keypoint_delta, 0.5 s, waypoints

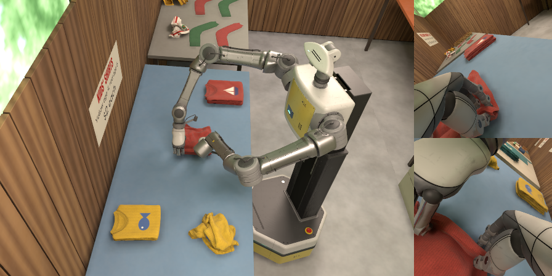R -73 1569 1314, 1 99 14, -6 14 -99, 10, tips 16 37 135, 25 64 136, 6 63 136, -11 60 131. L 63 1570 1306, 1 99 14, -6 14 -99, 2, tips 18 -46 130, 31 -62 134, 7 -67 134, -12 -64 131. Base. Camera 1590, 3 74 67, 100 -4 0

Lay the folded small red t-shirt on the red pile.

R499501503500502489501500509t503524493i498482495m500489497r500491500 L500501501501499505500500496t504467481i490524490m499515494r500505500 B500500500
